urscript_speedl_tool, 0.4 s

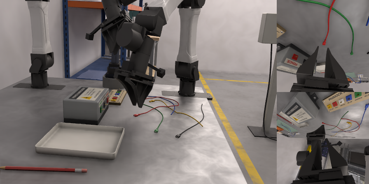R -82 128 935, 31 75 -58, 48 40 78, 20. L 11 268 797, -23 94 -25, 68 -3 -74, 24. Camera 1168, 1 28 96, 100 -4 0

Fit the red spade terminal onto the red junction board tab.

speedl(in_tool([-0.023, 0.021, -0.002, 0.05, -0.06, -0.21]), a=5) # right
rq_move(188) # right
speedl(in_tool([0.000, 0.000, 0.000, 0.00, 0.00, 0.00]), a=5) # left
rq_move(174) # left
